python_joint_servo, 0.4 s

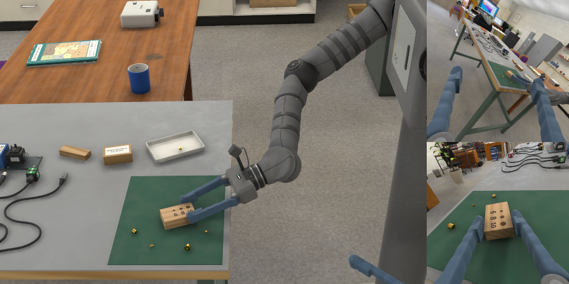R joints 58 -11 -96 67 3 -71 -67, 626 268 28, 89 35 -28, 37 -93 0, 48. L joints -28 42 69 80 -85 101 -82, 320 676 184, 89 -45 -7, -40 -83 39, 124. Camera 458 1322 932, 8 -83 -56, -100 -7 -4
right.servo_j([1.020, -0.198, -1.684, 1.175, 0.046, -1.232, -1.161])
right.gripper.move(0.048)
left.servo_j([-0.484, 0.732, 1.203, 1.404, -1.484, 1.769, -1.440])
left.gripper.move(0.124)

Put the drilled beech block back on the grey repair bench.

right.gripper.move(0.077)
